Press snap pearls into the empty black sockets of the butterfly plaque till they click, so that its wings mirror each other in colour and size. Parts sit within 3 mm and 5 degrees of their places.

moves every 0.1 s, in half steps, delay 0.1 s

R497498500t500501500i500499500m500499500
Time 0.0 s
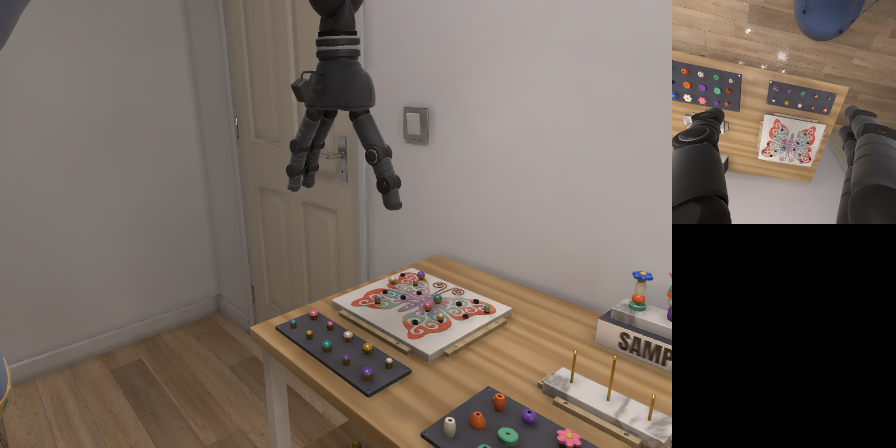C519 R503544423500600501428500569152t500408677i515590678m485590678e502433316

R490500497t500509500i500491500m500491500
R481502492t500512500i500488500m500488500
R472514486500504500500t500511500i500489500m500489500
R467532482500512500500t500509499i500490499m500490499
R468550484500518500500t500507500i500489500m500489500
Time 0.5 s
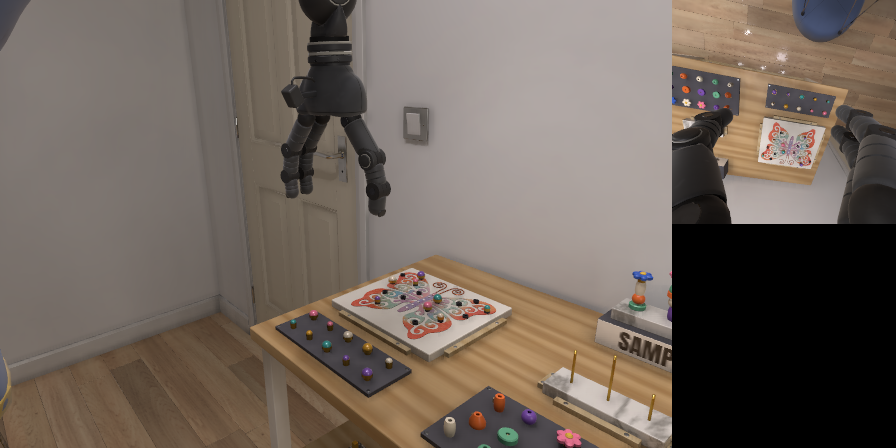C519 R499548421501600501431500572132t500422677i515576679m485576679e503434314

R473562488500520500500t500506500i500489500m500489500
R480566490500518500500t500506500i500489500m500489500e531540504
R484570492501518502500t500507500i500489500m500489500
R488570494501518502500t500507500i500489500m500489500
R489570496500520500500t500508500i500489500m500489500
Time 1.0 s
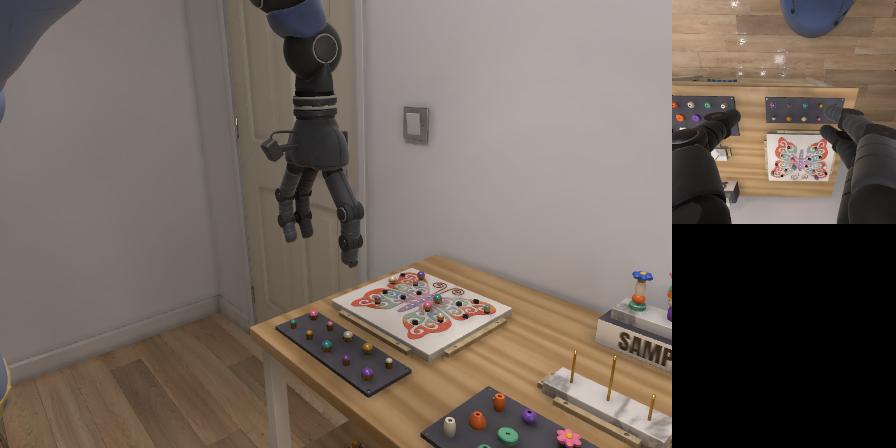C519 R495567418500600500444500583105t500432677i515559678m485559678e510442317

R490570497500520500500t500508500i500489500m500489500
R492570499500518500500t500509500i500488500m500488500
R495564496502516499500t500509500i500488500m500488500e528544511
R496554498503514500500t500509500i500488500m500488500
R496538498t500509500i500488500m500488500
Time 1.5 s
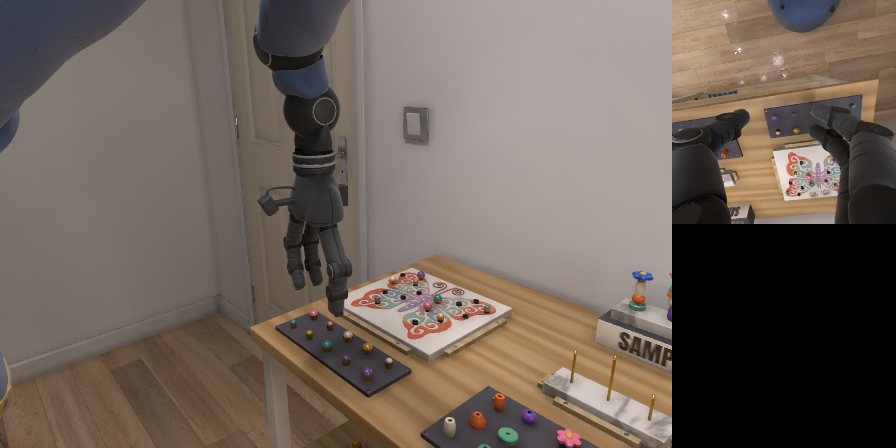C519 R494584418500600500457500590078t500444677i515544678m485544678e515448323

R497524500500504500500t500511500i500488500m500488500
R496512501t500511500i500487500m500487500
Rt500512500i500487500m500487500
Rt500512500i500487500m500487500
Rt500513500i500494500m500494500
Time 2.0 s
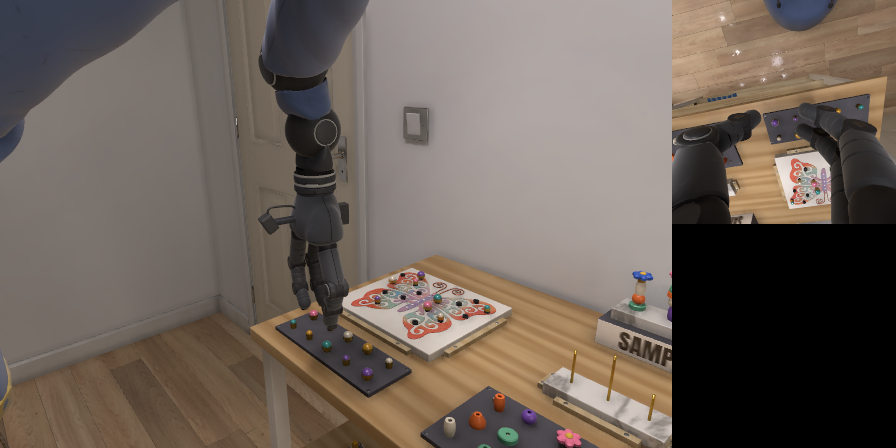C519 R493589418500600500460500592044t500459677i515526679m485526679e518452325

Rt500513500i500495500m500495500
Rt500513500
Rt500503499i500496499m500496499
R496496501t500509496i500491497m500491497
Rt500504499i500498499m500498499
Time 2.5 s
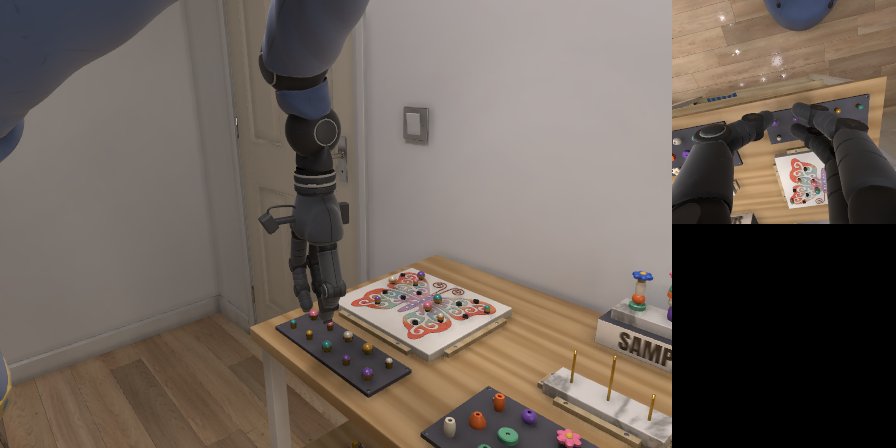C519 R493589418500600500460500592021t500475677i515518678m485518678e518452324

R496496501t500510497i500495498m500495498
Rt500513496i500492497m500492497
Rt500498501i500502501m500502501
Rt500495503i500506502m500506502 B500500502
B500500511
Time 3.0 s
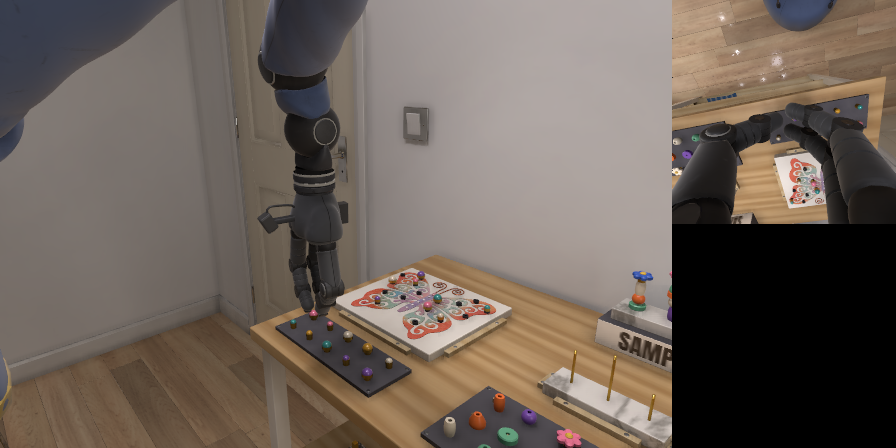C519 R493589418500600500460499591009t500482675i515514677m485514677e518452325

B500500527
B500500544
B500500557
B500500564
B500500565
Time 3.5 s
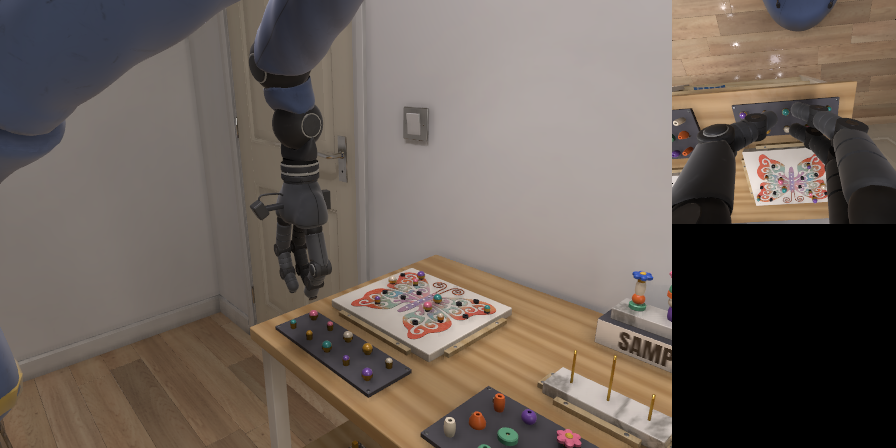C519 R483589442500600500445500584016t500480676i515518678m485518678e523452355

B500500559
B500500547
B500500530
hold
hold
